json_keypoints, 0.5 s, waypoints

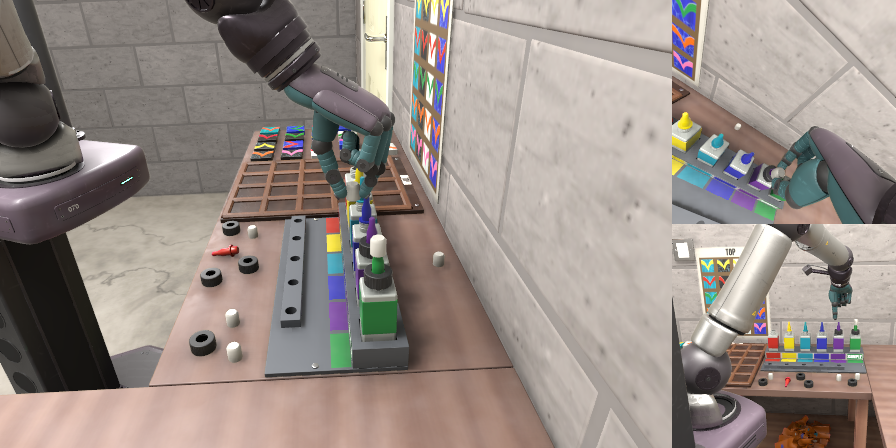R 650 -68 168, 0 -1 -100, 95 31 0, 5, tips 15 32 124, 16 57 126, 6 45 63, -10 43 56, -22 42 51. Base. Camera 797 -510 370, -32 82 -47, 94 34 -4
{"arm": {"points": [650.5, -67.8, 287.9, 638.6, -72.4, 167.9, 661.9, -64.6, 167.8], "thumb": [15.4, 31.6, 124.2], "index": [15.9, 57.0, 125.5], "middle": [6.2, 45.4, 62.6], "ring": [-10.0, 43.1, 55.5], "little": [-22.0, 42.0, 50.9]}, "base": [0.0, 0.0, 0.000]}

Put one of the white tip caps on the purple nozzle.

{"arm": {"points": [671.7, -72.2, 278.5, 662.5, -76.1, 158.5, 681.5, -69.8, 158.5], "thumb": [16.3, 36.7, 123.2], "index": [16.8, 52.3, 124.7], "middle": [6.2, 44.2, 65.2], "ring": [-10.0, 42.1, 58.2], "little": [-21.0, 41.0, 52.9]}}
